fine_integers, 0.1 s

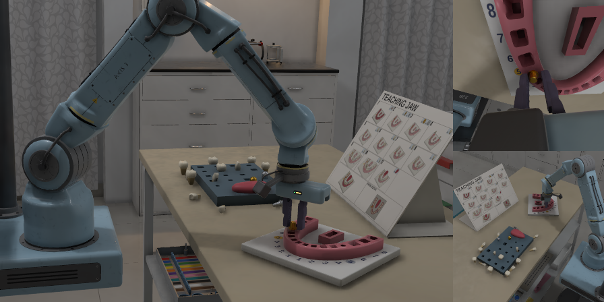R 512 -192 58, 1 0 -100, 67 -74 0, 20. Base. Camera 41 -1372 494, 26 94 -23, 96 -26 3
51198,-19242,5838,29273,11368,77,1964,0,0,0

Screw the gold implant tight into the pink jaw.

50976,-19632,5838,25584,18231,80,1963,1,-12,0
